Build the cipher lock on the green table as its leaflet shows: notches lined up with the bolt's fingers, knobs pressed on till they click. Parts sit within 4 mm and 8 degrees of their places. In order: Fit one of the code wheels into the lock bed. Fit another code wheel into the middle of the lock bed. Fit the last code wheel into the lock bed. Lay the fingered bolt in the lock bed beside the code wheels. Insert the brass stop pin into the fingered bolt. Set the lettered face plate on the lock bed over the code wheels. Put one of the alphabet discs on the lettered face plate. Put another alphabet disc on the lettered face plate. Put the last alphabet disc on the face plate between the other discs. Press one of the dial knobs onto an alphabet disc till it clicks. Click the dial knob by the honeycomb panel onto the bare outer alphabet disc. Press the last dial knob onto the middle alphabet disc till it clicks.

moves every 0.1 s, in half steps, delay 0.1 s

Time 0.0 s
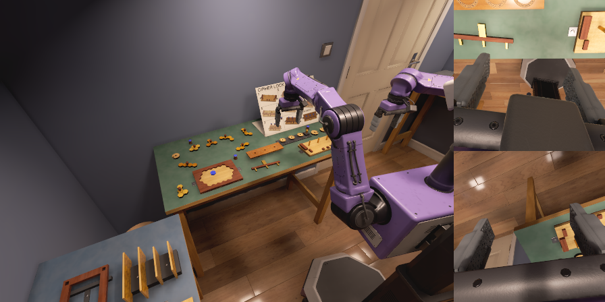C539 R671637449500600500402500482094e745595412 L566635465500600500598500518094e582583383

hold
B500500503
B500500510
B500500520
L496500498 B500500530
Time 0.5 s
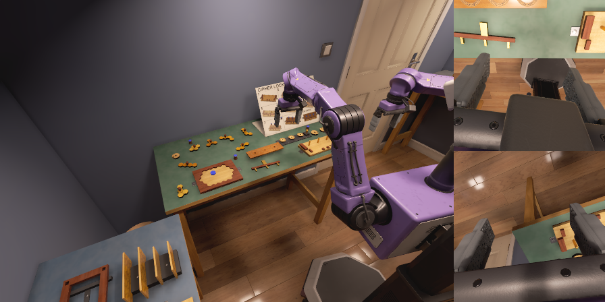C539 R668637449500600500402500479094e743595415 L563635463500600500598500521094e581583381

B500500540
R496500498 B500500549
B500500557
L498500499 B500500563
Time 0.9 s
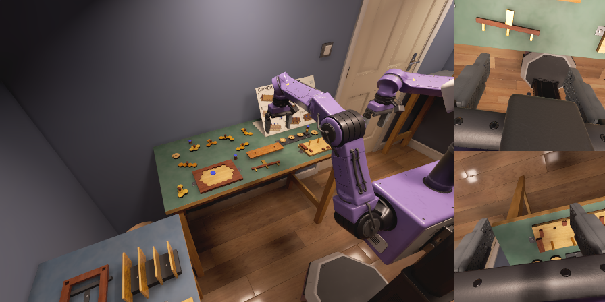C539 R655637450500600500405500468094e736595423 L550635451500600500595500532094e578583373

B500500569
L500500497 B500500574
R497500500 L500500497 B500500578
B500500581
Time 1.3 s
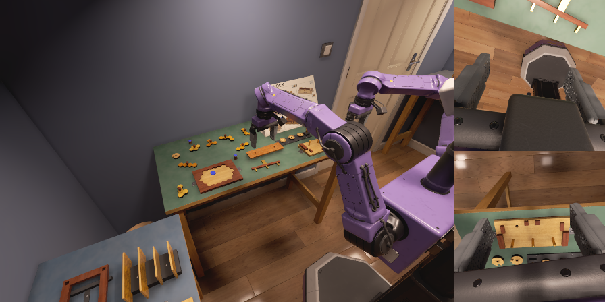C539 R630637446500600499416500446094e713595440 L527635422500600500584500554094e573583352

B500500582
B500500582
R502498499 B500500581
B500500579
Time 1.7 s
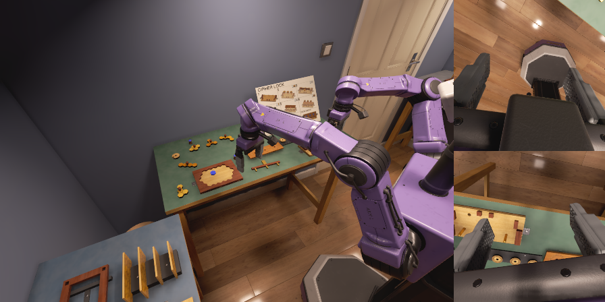C539 R608637438500600500429500430094e694595449 L513635393500600500571500571094e573583336

B500500575
B500500570
B500500563
B500500556
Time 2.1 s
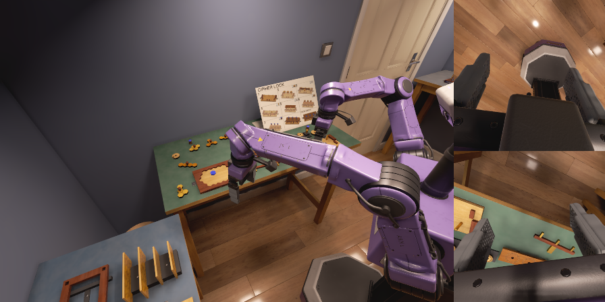C539 R589637425500600500446500416094e670594454 L506635360500600500554500584094e576583317

R502500501 B500500548
L501498502 B500500540
B500500530
R500500502 L501500504 B500500521
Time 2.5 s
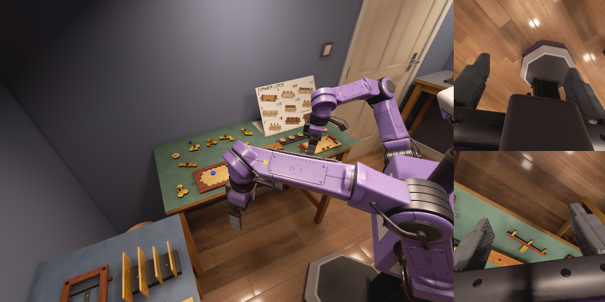C539 R579637415500600500458500409094e653594455 L505635339500600500542500591094e581583306

B500500511
R503500504 L501500504 B503500504
B510500502
B519500506
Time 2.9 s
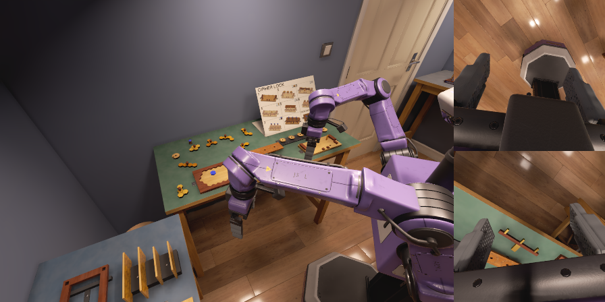C539 R577637413500600500461500408094e648595455 L505635335500600500539500592094e582583303

B529500511
B539501514
B548501517
B554501519
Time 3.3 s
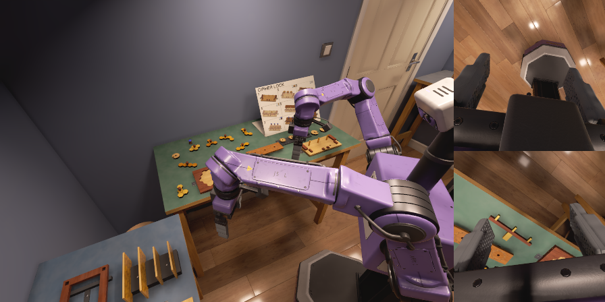C539 R562637416500600500464500407094e635595459 L493635335500600500536500593094e573583305

B560501520
R498500500 B564501523
B568502524
L498502498 B570502525
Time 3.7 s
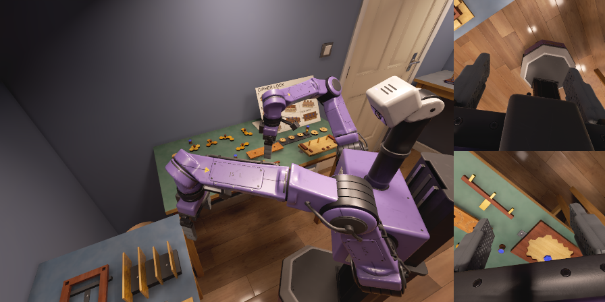C539 R533637419500600500470500405094e605595467 L469635335500600500530500595094e552583309

B570502524
B569501523
B566501523
B562501522
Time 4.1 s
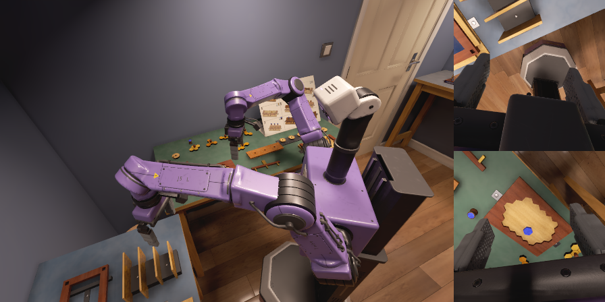C539 R496637421500600500477500403094e559595474 L439635331500600500522500598094e521583313

B556501521
B550501518
L504498500 B542501515
B534501512
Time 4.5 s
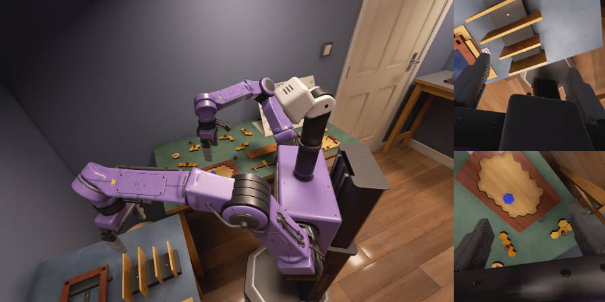C539 R471637419501600500483500401094e531595477 L419635327500600500517500599094e503583313

B525501508
B515500504
hold
hold
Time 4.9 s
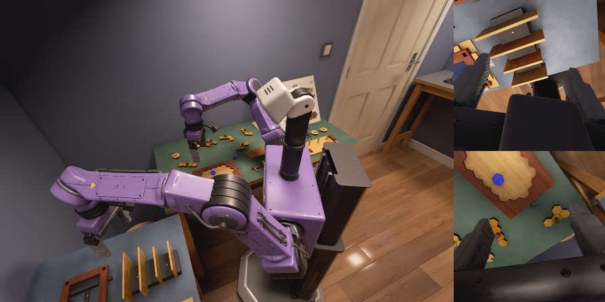C539 R463637419501600500485500401094e523595477 L413635326500600500515500599094e496583314

hold
hold
hold
hold
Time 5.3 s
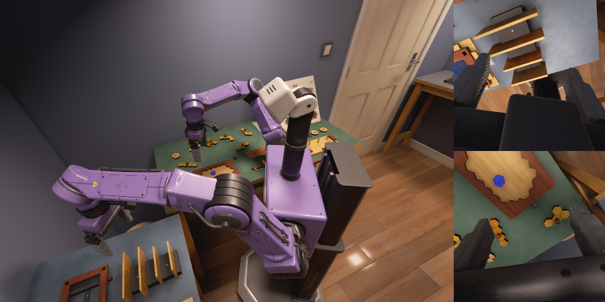C539 R464637419500600500484500401094e523595477 L414635326500600500515500599094e497583314

hold
R502500500
hold
hold
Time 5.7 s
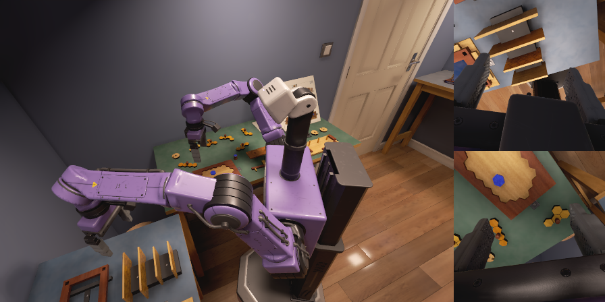C539 R464637419500600500485500401094e523595477 L414635326500600500515500599094e497583314

R491506511500502500466
R477512526500506500500
R455526550500512500500
R434540574500518500500
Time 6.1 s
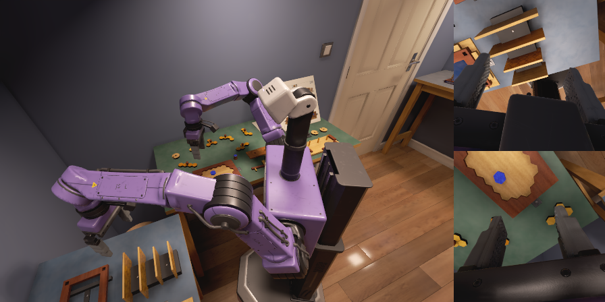C539 R461639422500600500482500402060e523595478 L414635326500600500515500599094e497583314

R416552594500524500500
R407558605500530500500
R402560611502534502500
R402562611502538502500
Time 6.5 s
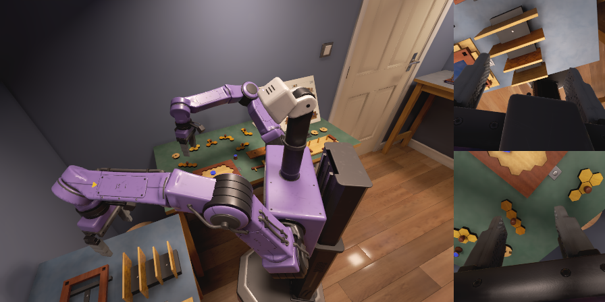C539 R446648439501600499467500406060e519600481 L414635326500600500515500599094e497583314

R400562610502538502500
R402562611500538502500
R405564607502536502500
R411568600502532502500
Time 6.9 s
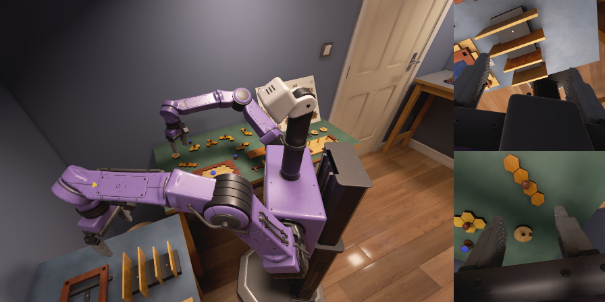C539 R428660459501600499446500416060e511607481 L414635326500600500515500599094e497583314

R425576581502526502500
R443580563500520502500
R464570539502514502500
R482554520502508502500
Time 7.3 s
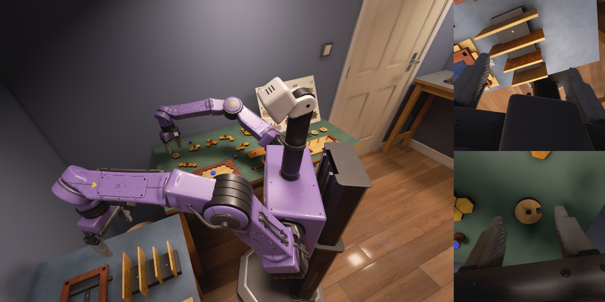C539 R416674473501600499433500426060e500616478 L414635326500600500515500599094e497583314

R491528505
R498512500
hold
hold
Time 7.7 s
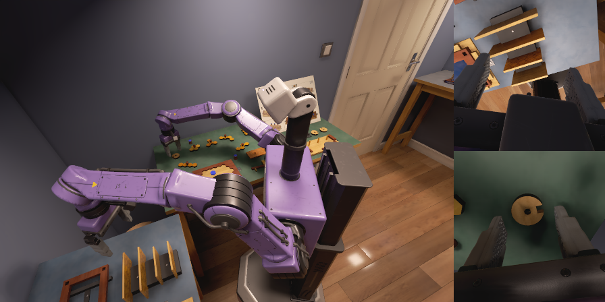C539 R414679475500600500431500427060e498620478 L414635326500600500515500599094e497583314

hold
R502514500500496500500
R504528500498494500500
R504538500498494500500
R502536500500496500500
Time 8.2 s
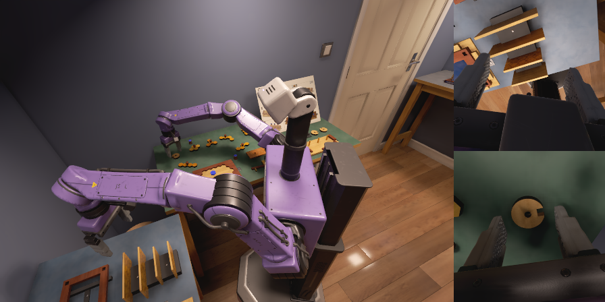C539 R415681475500600500433500426060e498621478 L414635326500600500515500599094e497583314

R502524500
hold
hold
hold
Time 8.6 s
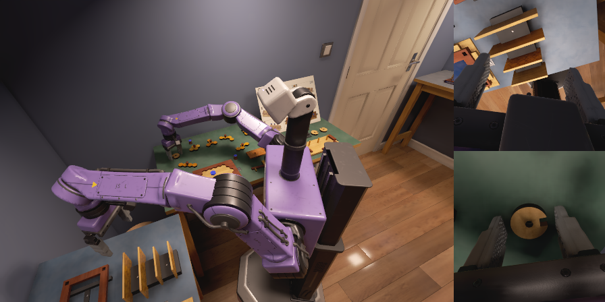C539 R415686475500600500434500425060e499622480 L414635326500600500515500599094e497583314

hold
R500500500500500500460
R500500500500500500460
R500500500500500500460
R500500500500500500490
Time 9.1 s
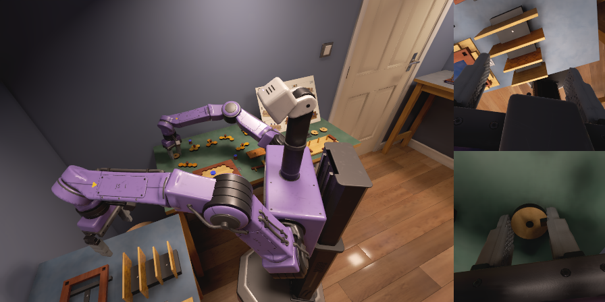C539 R415686475500600500434500425042e499622480 L414635326500600500515500599094e497583314

R500490500500500500490
R500476500500500500490
R502456500500516500500
R508442499500546500500
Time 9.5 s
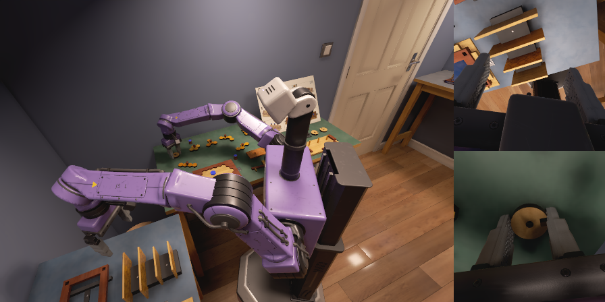C539 R415683475500600500432500426042e499621479 L414635326500600500515500599094e497583314

R514438499500576500500
R522444498498600500500
R528454499498612500500
R532464499498616500500
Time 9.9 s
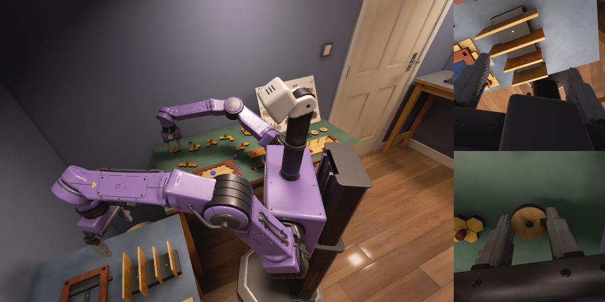C539 R418672475500600500403500474042e502616480 L414635326500600500515500599094e497583314

R534472499500616500500
R536478498500618500500
R538482498500618500500
R538486498500618500500
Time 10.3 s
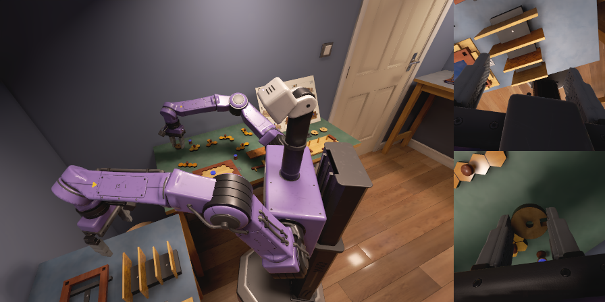C539 R424668474499600500408499538042e507614483 L414635326500600500515500599094e497583314

R538490498500618500500
R538494498498618500500
R538496498498618500500
R538498498500618500500e534494518
